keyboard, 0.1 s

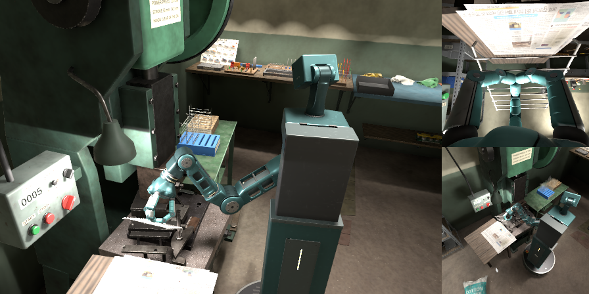R -207 735 817, -19 67 -72, 76 -36 -53, 1, tips 0 -8 137, 8 4 137, -9 5 137. Base. Camera 1754, 1 47 88, 100 -3 0

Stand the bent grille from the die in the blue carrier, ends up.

> d19 r12 s3 k6 e1 l1 x1
